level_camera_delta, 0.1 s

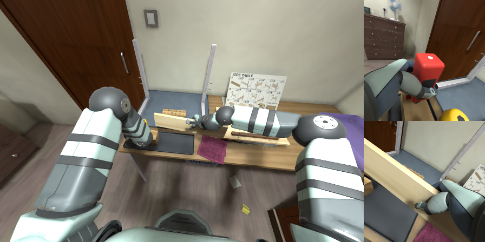R 64 518 423, -39 92 4, 13 1 99, 9, tips 13 28 105, 19 51 106, 3 50 106, -10 49 102. L -276 540 467, 11 45 88, 99 -1 -12, 35, tips 11 -11 106, 23 -56 108, 3 -62 105, -11 -62 101. Base. Head 6 48. Camera 703, 2 75 67, 100 -3 0

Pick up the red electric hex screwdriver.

R500499500500500500491t509548463i497471483m501486494r500494498 L499493500500500501485t498480497i497513496m500504500r500504500 B500500500
